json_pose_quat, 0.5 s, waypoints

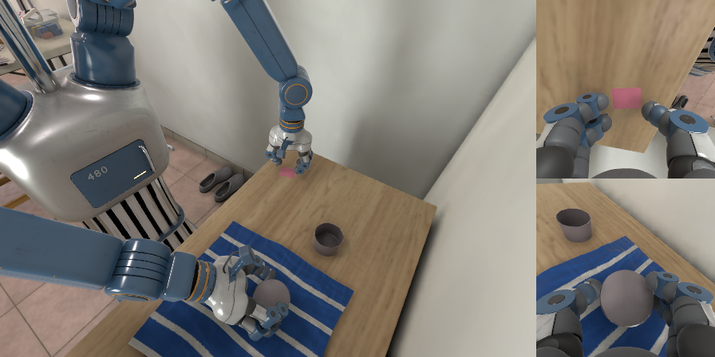R 675 19 61, 58 58 -57, 77 -62 16, 53, tips 0 -39 116, 15 31 116, -15 43 117. L 485 326 46, 0 0 -100, -92 -40 0, 36, tips 0 30 116, 15 -29 118, -15 -28 117. Camera 785 -110 538, -45 52 -73, 76 65 0
{"right": {"position": [0.675, 0.019, 0.061], "rotation": [0.133, -0.784, -0.415, -0.443], "gripper": 0.053, "thumb": [0.000, -0.039, 0.116], "index": [0.015, 0.031, 0.116], "middle": [-0.015, 0.043, 0.117]}, "left": {"position": [0.485, 0.326, 0.046], "rotation": [0.000, -0.837, 0.548, -0.002], "gripper": 0.036, "thumb": [0.000, 0.030, 0.116], "index": [0.015, -0.029, 0.118], "middle": [-0.015, -0.028, 0.117]}}

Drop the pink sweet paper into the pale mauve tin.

{"right": {"gripper": 0.038, "thumb": [0.000, -0.032, 0.115], "middle": [-0.014, 0.031, 0.115]}, "left": {"position": [0.485, 0.327, 0.021], "rotation": [0.000, -0.834, 0.552, -0.002], "gripper": 0.031, "thumb": [0.000, 0.026, 0.116], "index": [0.015, -0.024, 0.118], "middle": [-0.015, -0.025, 0.118]}}
